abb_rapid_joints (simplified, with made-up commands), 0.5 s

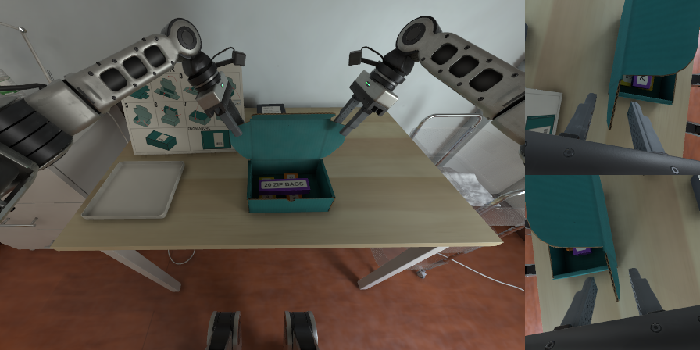R joints 80 40 -67 66 100 -92 -66, 552 -215 933, -2 44 -90, 100 4 0, 43. L joints 81 25 -70 70 96 -85 -48, 548 65 933, 0 -44 -90, -100 2 -1, 42. Torso joints 344. Base. Head 0 48. Camera 119 0 1215, 67 0 -74, 0 -100 0
T_ROB_R: MoveAbsJ [80.4,39.8,-67.1,66.0,100.3,-92.2,-66.0], v10, fine, tool0;
T_ROB_R: g_MoveTo 42.8;
T_ROB_L: MoveAbsJ [81.4,24.8,-69.9,69.6,96.0,-84.9,-47.9], v10, fine, tool0;
T_ROB_L: g_MoveTo 41.9;
Set_torso [343.9];
Set_base [0.0,0.0,0.0];
Set_head [-0.1,48.0];

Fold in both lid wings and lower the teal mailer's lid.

T_ROB_R: MoveAbsJ [77.5,48.9,-66.8,84.6,95.5,-80.8,-36.2], v150, fine, tool0;
T_ROB_R: g_MoveTo 0.0;
T_ROB_L: MoveAbsJ [81.6,31.5,-73.5,86.9,88.0,-76.1,-14.5], v150, fine, tool0;
T_ROB_L: g_MoveTo 0.0;
